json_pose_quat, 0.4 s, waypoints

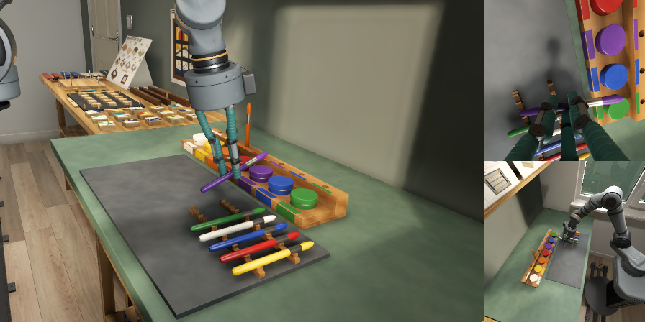R 558 -166 894, 24 -3 -97, 85 48 19, 19. Base. Camera 183 -732 1158, 54 77 -34, 83 -56 5
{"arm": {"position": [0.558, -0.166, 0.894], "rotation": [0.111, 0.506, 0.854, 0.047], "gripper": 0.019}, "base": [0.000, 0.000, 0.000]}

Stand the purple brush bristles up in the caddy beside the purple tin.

{"arm": {"position": [0.643, -0.120, 0.925], "rotation": [0.314, 0.490, 0.794, 0.176], "gripper": 0.000}}
